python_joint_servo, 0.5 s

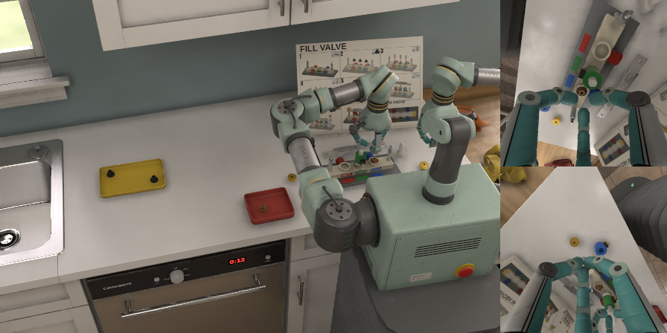R joints 108 44 -96 116 -111 110 99, 431 -198 137, 0 0 -100, -45 89 0, 3, tips 0 -9 146, 9 5 146, -8 4 146. L joints 93 9 -81 93 -129 123 99, 465 -24 110, -1 0 -100, 54 84 0, 19, tips 0 18 132, 16 -9 132, -15 -9 132. Torso joints 370. Base. Camera -803 542 1312, 72 -11 -69, -17 -99 -2
right.servo_j([1.893, 0.770, -1.677, 2.031, -1.937, 1.921, 1.732])
right.gripper.move(0.003)
right.move_thumb(0.000, -0.009, 0.146)
right.move_index(0.009, 0.005, 0.146)
right.move_middle(-0.008, 0.004, 0.146)
left.servo_j([1.625, 0.165, -1.421, 1.629, -2.246, 2.146, 1.735])
left.gripper.move(0.019)
left.move_thumb(0.000, 0.018, 0.132)
left.move_index(0.016, -0.009, 0.132)
left.move_middle(-0.015, -0.009, 0.132)
torso.move(0.370)
base.move(0.000, 0.000, 0.000)

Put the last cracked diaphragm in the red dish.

right.gripper.move(0.000)
right.move_thumb(0.000, -0.001, 0.142)
right.move_index(-0.001, -0.001, 0.140)
right.move_middle(0.002, -0.003, 0.139)
left.servo_j([1.631, 0.099, -1.433, 1.547, -2.250, 2.131, 1.717])
left.move_index(0.015, -0.008, 0.132)
left.move_middle(-0.015, -0.008, 0.132)
